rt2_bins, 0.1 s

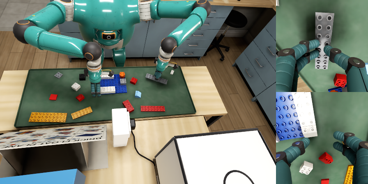R 552 -76 63, 11 0 -99, 99 -6 11, 45, tips 0 -33 146, 12 29 146, -12 30 146. L 470 259 42, -1 0 -100, 90 -44 -1, 7, tips 0 12 145, 12 -13 146, -12 -13 147. Base. Camera 1027 -29 778, -52 18 -83, 15 98 12

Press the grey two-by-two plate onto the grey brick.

0 119 113 128 129 130 118 165 128 128 128 128 128 128 128 128 128 129 111 134 129 128 110 255 128 128 128 128 128 128 128 128 128 128 128 128
